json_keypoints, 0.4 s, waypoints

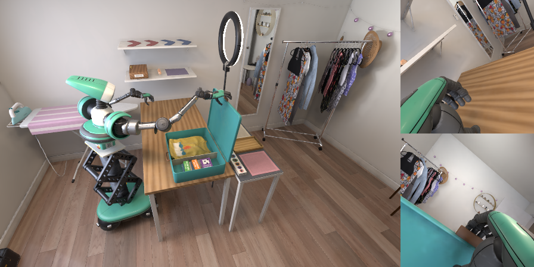R 663 -659 1286, 54 -36 -76, 62 -44 65, 63, tips 15 8 125, 21 85 126, 4 86 125, -13 86 122, -27 88 109. L 570 147 1046, 31 -2 -95, -95 3 -31, 44, tips 15 -17 124, 21 -76 125, 4 -77 125, -13 -77 121, -27 -79 109. Base. Camera -473 -1311 1895, 64 50 -58, 62 -78 2
{"right": {"points": [598.7, -616.1, 1377.9, 637.6, -640.9, 1259.7, 689.1, -677.2, 1313.0], "thumb": [15.3, 7.9, 124.8], "index": [21.0, 85.3, 125.6], "middle": [4.2, 85.6, 125.4], "ring": [-12.6, 85.9, 121.9], "little": [-27.3, 88.2, 109.3]}, "left": {"points": [533.2, 148.7, 1160.4, 539.7, 147.8, 1036.3, 600.7, 145.9, 1056.2], "thumb": [15.0, -17.3, 124.1], "index": [21.0, -76.2, 125.1], "middle": [3.7, -76.7, 125.1], "ring": [-12.6, -76.7, 121.4], "little": [-27.5, -78.7, 109.3]}, "base": [0.0, 0.0, 0.000]}

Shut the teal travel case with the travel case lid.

{"right": {"points": [597.3, -613.2, 1377.2, 637.4, -639.6, 1261.7, 682.2, -671.7, 1306.4], "thumb": [15.3, 14.9, 124.8], "index": [21.1, 77.3, 125.6], "middle": [4.2, 77.1, 125.4], "ring": [-12.6, 77.9, 122.0], "little": [-27.3, 80.2, 109.3]}, "left": {"points": [533.0, 149.0, 1160.2, 539.5, 148.1, 1036.1, 600.7, 146.2, 1056.0], "thumb": [15.4, -17.8, 124.2], "index": [21.0, -76.1, 125.1], "ring": [-12.6, -77.2, 121.4], "little": [-27.4, -78.9, 109.3]}, "base": [0.1, 0.1, 0.000]}
